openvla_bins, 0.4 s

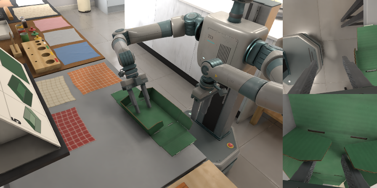R 10 71 1094, 32 93 16, 80 -36 49, 60. L 273 96 1036, -4 77 63, -79 36 -49, 66. Base. Camera 1549, 4 -77 -64

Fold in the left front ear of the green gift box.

128 128 128 128 128 128 120 128 129 128 128 128 128 131 128 128 128
